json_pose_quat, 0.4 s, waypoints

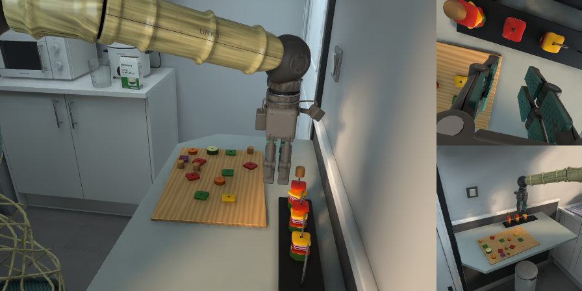R 896 -482 169, 0 0 -100, -37 -93 0, 39. Camera 637 -1072 525, 20 88 -43, 98 -22 1
{"arm": {"position": [0.896, -0.482, 0.169], "rotation": [0.002, -0.982, 0.187, -0.001], "gripper": 0.039}}

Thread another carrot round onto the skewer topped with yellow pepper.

{"arm": {"position": [0.855, -0.349, 0.117], "rotation": [0.005, -0.982, 0.187, 0.002]}}
